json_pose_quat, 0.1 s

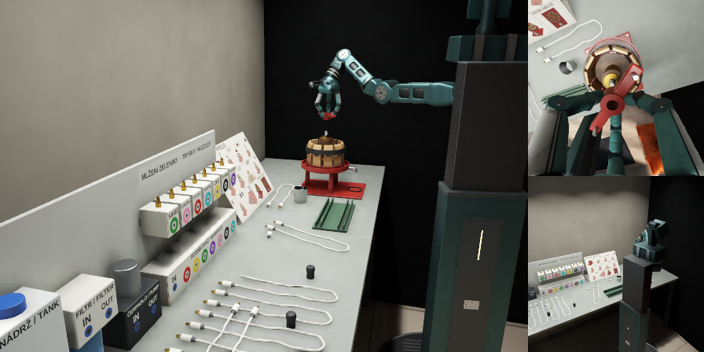R 435 483 344, 0 0 -100, 52 -86 0, 27, tips 0 -29 152, 17 10 152, -15 9 151. Base. Camera -1501 478 637, 95 14 -29, 15 -99 -1
{"arm": {"position": [0.435, 0.483, 0.344], "rotation": [0.002, 0.963, 0.269, -0.001], "gripper": 0.027, "thumb": [0.000, -0.029, 0.152], "index": [0.017, 0.010, 0.152], "middle": [-0.015, 0.009, 0.151]}, "base": [0.000, 0.000, 0.000]}

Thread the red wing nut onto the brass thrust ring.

{"arm": {"position": [0.433, 0.483, 0.340], "rotation": [-0.006, 0.963, 0.269, 0.003], "gripper": 0.012, "thumb": [0.000, -0.001, 0.138], "index": [-0.011, -0.012, 0.130], "middle": [0.010, -0.007, 0.134]}}
